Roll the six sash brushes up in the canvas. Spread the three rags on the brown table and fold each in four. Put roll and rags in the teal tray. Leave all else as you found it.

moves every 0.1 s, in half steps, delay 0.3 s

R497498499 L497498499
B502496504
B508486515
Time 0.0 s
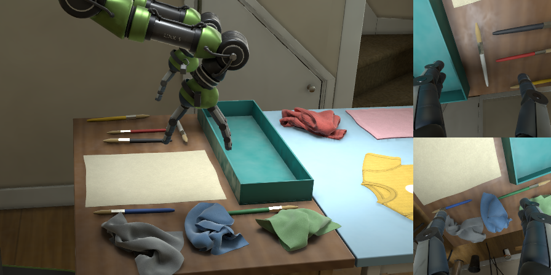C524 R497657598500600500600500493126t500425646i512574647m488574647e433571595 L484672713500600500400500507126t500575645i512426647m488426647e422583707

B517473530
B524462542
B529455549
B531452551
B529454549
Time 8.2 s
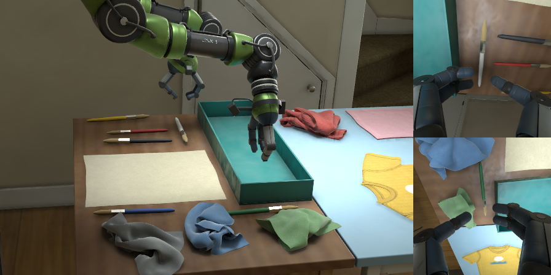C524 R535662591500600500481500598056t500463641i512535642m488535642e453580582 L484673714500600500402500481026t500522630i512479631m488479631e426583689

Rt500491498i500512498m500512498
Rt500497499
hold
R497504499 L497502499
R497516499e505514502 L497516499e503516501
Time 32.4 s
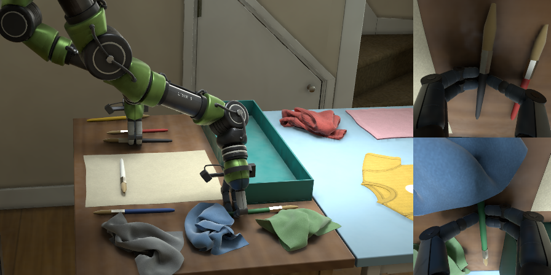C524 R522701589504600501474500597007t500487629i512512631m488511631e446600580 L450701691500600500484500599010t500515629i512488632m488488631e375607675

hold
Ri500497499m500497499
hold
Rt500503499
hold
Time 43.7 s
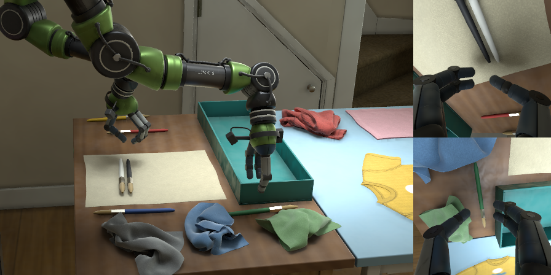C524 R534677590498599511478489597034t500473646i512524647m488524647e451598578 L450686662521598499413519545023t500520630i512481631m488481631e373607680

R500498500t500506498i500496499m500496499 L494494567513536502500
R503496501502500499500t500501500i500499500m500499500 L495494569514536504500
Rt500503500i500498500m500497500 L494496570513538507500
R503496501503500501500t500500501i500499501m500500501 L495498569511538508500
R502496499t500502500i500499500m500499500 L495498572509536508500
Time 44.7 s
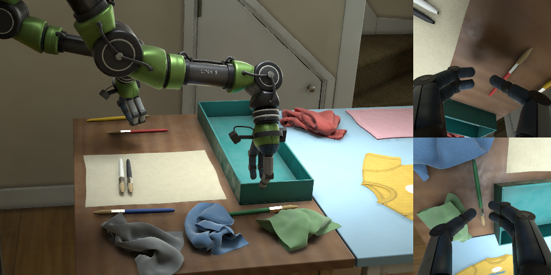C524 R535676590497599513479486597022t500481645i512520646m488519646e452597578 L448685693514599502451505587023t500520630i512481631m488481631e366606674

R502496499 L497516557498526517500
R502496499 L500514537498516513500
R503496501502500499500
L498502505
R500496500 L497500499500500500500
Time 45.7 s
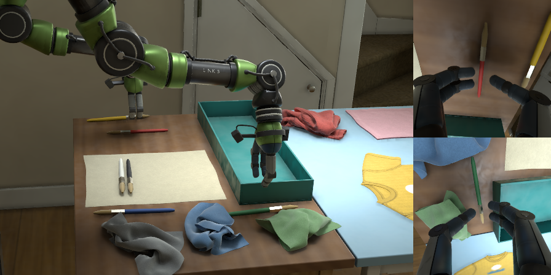C524 R537675591497599516479484596022t500480645i512519646m488519646e454597578 L447688710501600500477500597023t500520630i512481631m488481631e371607670

R500496500
R500496500502502499500
hold
hold
hold
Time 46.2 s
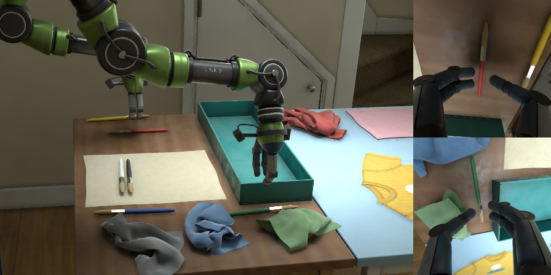C524 R538675591497599517479483596022t500480645i512519646m488519646e454596578 L447688710501600500477500597023t500520630i512481631m488481631e371607670

R497506499 L498504501
R497518499e505516502 L498518501e503518501
R497532499e505532502 L498532501e500536500
R497540499e503544501 L499540498e500546500
R500534500e503538501 L499532498e500540500
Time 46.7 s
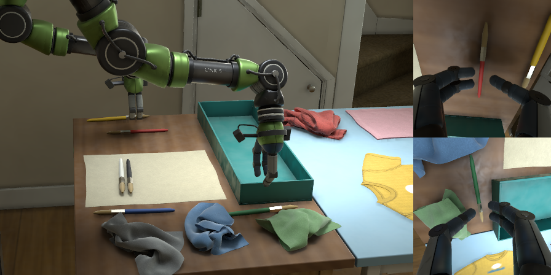C524 R538676591497598517480482596022t500480645i512519646m488519646e454597578 L447689710501600500477500597023t500520630i512481631m488481631e371607670

L499518498
hold
R497498499
hold
L498500501
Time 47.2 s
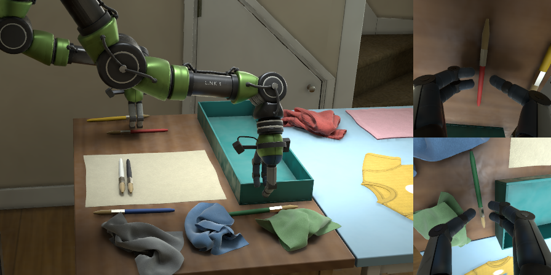C524 R538682591497598517480482596022t500480645i512519646m488519646e454604578 L448695710501600500477500597023t500520630i512481631m488481631e371614670

hold
R497502499
R497508499501498502500 L497502499
R497518499504496503500 L497506499
R500532500505496502500 L497510499
R500542500507496501500 L500512500
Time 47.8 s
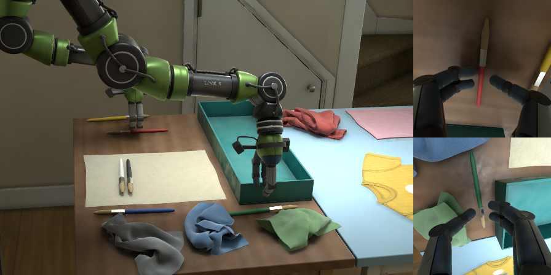C524 R538683591497598517480482596022t500480645i512519646m488519646e454604578 L447695710501600500477500597023t500520630i512481631m488481631e371614670

R500548500507496501500 L500514500
R500548500 L499514498
R499540498 L497514499
R499528498 L497514499
R498516497497500499500 L497516499
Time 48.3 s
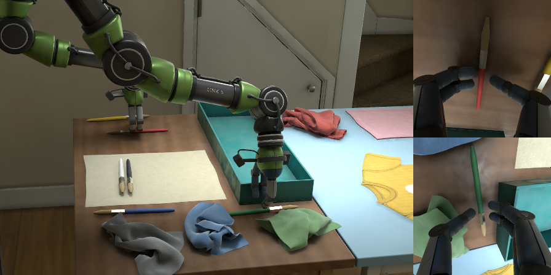C524 R538692591494597522477478595022t500480645i512519646m488519646e458601578 L447698710501600500477500597023t500520630i512481631m488481631e372614670

R500508496494500497500 L497514499499500503500
R499504494489500497500 L497512499
R498502492484500495500 L497508499
R500502491482500496500t500499501
R501504493482500496500 Lt500501500
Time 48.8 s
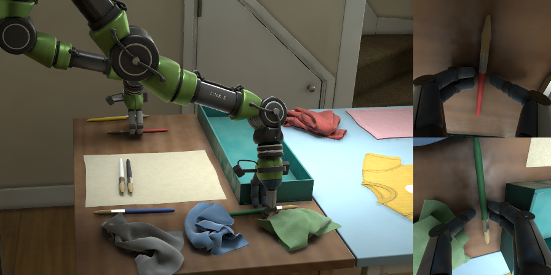C524 R538697590496598519476481595022t500480645i512519646m488519646e461599579 L447701710500600500477500597023t500520630i512481631m488481631e374615671

R501504493484500495500 L499504498
R499504494484500495500m500499500
R499504494486500496500 Lt500501501
R500502496489500497500t500496501
R498502497
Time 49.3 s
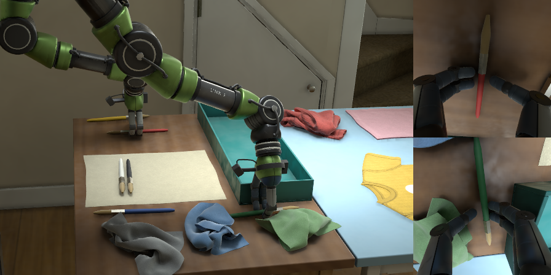C524 R539697588499600505476494597020t500482645i512519646m488520646e463598582 L447702710500600500477500597022t500520628i512481631m488481631e374615671

R498502497497500499500t500496502 Lt500501502
Rt500496502
Lt500502502
Rt500495501
Rt500503501i500496500m500496500 Lt500496501i500505500m500505500
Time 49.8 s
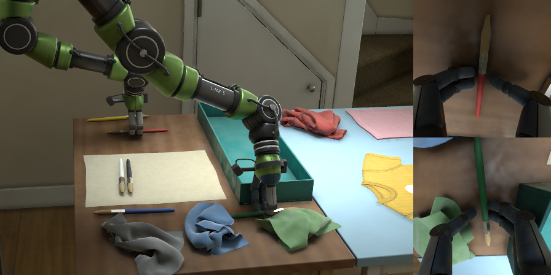C524 R539697588500600500476500597020t500482645i512519646m488519646e464597583 L447701710500600500477500597022t500520629i512481631m488481631e374615671

Rt500504500
R497502499t500505500i500496500m500496500 Li500505500m500505499
Rt500506499i500496500m500496500 Lt500496500i500505500m500505499
Rt500505500i500496500m500496500 Lt500496501i500505500m500505500
Rt500505500i500496500m500496500 Lt500496501i500505500m500505500
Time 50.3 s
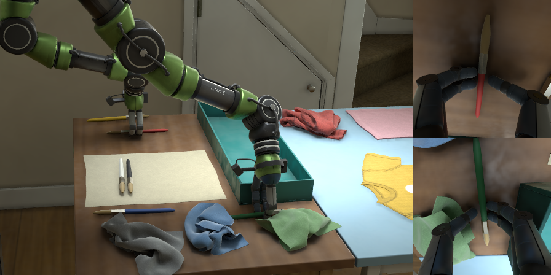C524 R539697588500600500476500597014t500484646i512515646m488515646e464597583 L447701710500600500477500597014t500516629i512485631m488485631e374615671

Rt500499500i500501500m500501500 Lt500501501i500501500m500505500
Rt500503498i500498499m500498499 Lt500500499i500501499m500501499
Rt500507497i500496498m500496498 Lt500497498i500502498m500501498
Lt500496498i500503498m500501498
Rt500505498
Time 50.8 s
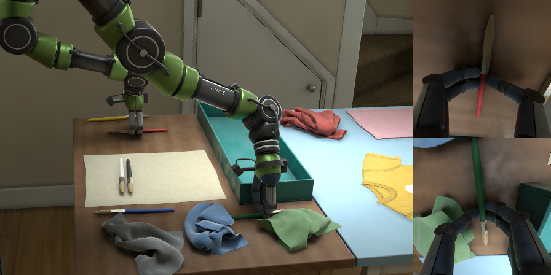C524 R539697588500600500476500597010t500486645i512513646m488513646e464597583 L447702710500600500477500597008t500514629i512489631m488490631e374615671

Ri500496499 Lt500497499
Rm500496499
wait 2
R499498498 L497500499
R502494499 L497498499
R504488500 L497496499
R507482501 L499494498
R505478502 L499492498
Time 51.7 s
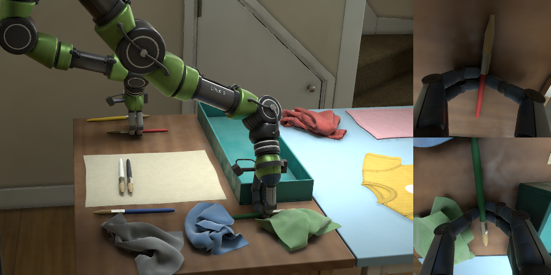C524 R539697588500600500476500597008t500488645i512512646m488512646e464597583 L447702710500600500477500597007t500513628i512489630m488489630e374615671

R503476501 L499492498
R500480500 L497492499
R497484499 L498494501
hold
hold
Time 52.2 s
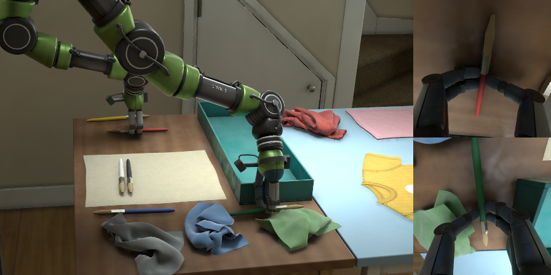C524 R540694588500600500476500597008t500488645i512513646m488513646e462598583 L447701709500600500477500597007t500513628i512489630m488489630e373614671

hold
R499498498 L499498498
R499488498e505486502 L497488499e500490500
R499472498e505470502 L497472499e500474500
R497454499e503456501 L497454499e500458500
R497444499e500450500 L499446498e500450500
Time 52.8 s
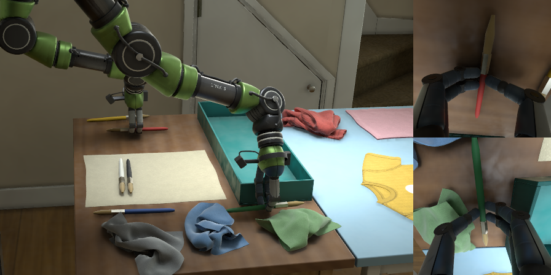C524 R540692588500600500476500597008t500488645i512513646m488513646e462598582 L447700710500600500477500597007t500513628i512489630m488489630e373614671

R497444499e501448502 L499446498e500448500
R497454499e506446503 L497456499e503452501
R497472499e508462502 L498472501e503468501
hold
hold
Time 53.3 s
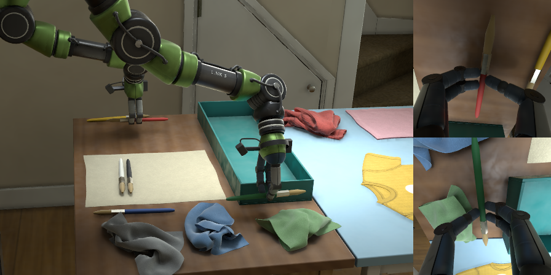C524 R540682588500600500476500597008t500488645i512513646m488513646e461588582 L447690709500600500477500597007t500513628i512489630m488489630e373604671

hold
hold
R482496501501506493500
R464494505502514487500
R441492510504524486500
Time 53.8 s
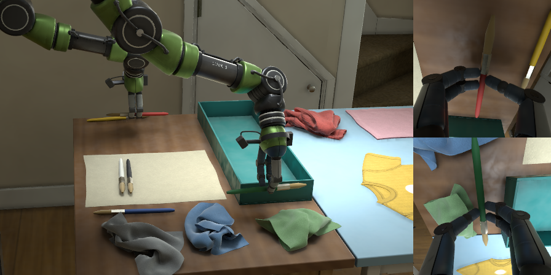C524 R541680588500600500476500597008t500488645i512513646m488512646e462586582 L447687710500600500477500597007t500513628i512489630m488489630e373602671

R430488514504530486500
R426490519505534488500
R425492522508536489500 L499500498
R429494524509536492500
R431496525508536493500
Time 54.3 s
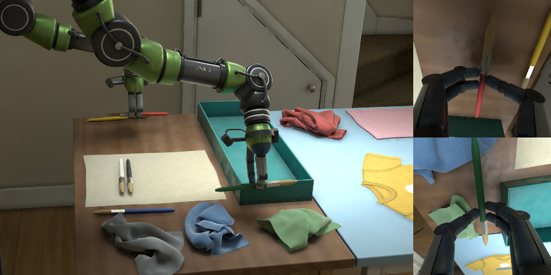C524 R531678590509600501491499600008t500488645i512513646m488512646e445595579 L447687710500600500477500597007t500513628i512489630m488489630e373602671

R432496527509536495500
R433496528509536495500
R433496528510536497500
R436498529510536497500
R436500529509536500500
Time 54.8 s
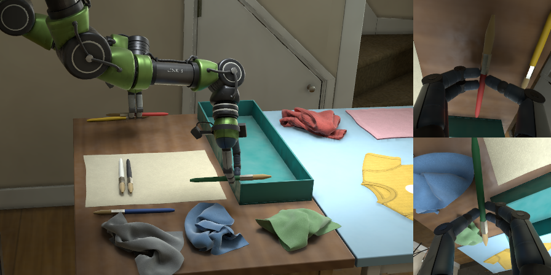C524 R515677596517599504519493598008t500488645i512513646m488512646e432600577 L447688710500600500477500597007t500513628i512489630m488489630e373602671

R437500531510536501500
R440500532510536501500
R438500533511536503500
R440500532511536503500
R438502533509536504500t500504499i500495498m500495498
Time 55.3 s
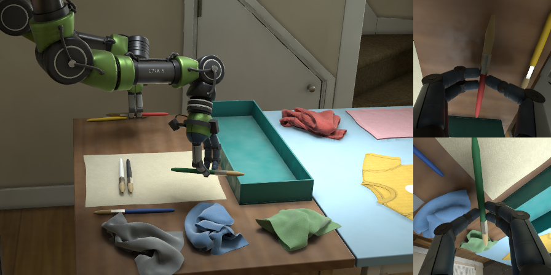C524 R501677603520598506545486588008t500488645i512513646m488512646e424602575 L447688710500600500477500597007t500513628i512489630m488489630e373602671

R439504534510536506500
R440504536508536507500
R441506538509534508500
R441506538508534509500
R441508538508536509500
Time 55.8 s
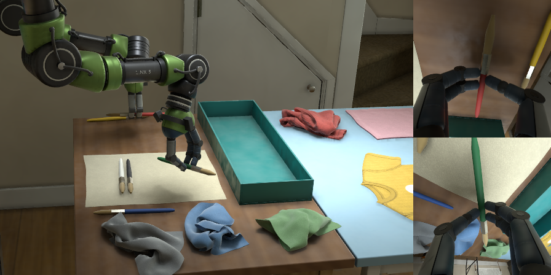C524 R488678611519598507569481570008t500487645i512512646m488512646e418603572 L447688710500600500477500597007t500513628i512489630m488489630e373602671

R441508538506536510500
R440510541506536510500
R438514542504536511500
R438518544502536512500
R439524546501536513500
